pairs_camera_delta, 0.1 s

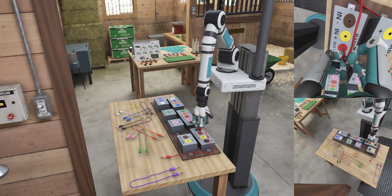R 349 182 1439, 5 91 42, -88 -16 45, 12, tips 0 -12 148, 26 -8 108, 9 13 148, -9 12 148, -26 -9 108. Base. Camera 891, -5 -91 -42

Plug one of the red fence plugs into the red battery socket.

position x=+0 y=+0 z=+0 grip=-12 thumb thumb_x=+0 thumb_y=+8 thumb_z=-4 index index_x=+1 index_y=+0 index_z=+0 middle middle_x=-7 middle_y=-10 middle_z=-5 ring ring_x=+7 ring_y=-10 ring_z=-5 little little_x=+0 little_y=+0 little_z=+1 | base forward=+0 left=+0 turn_left=+0.0
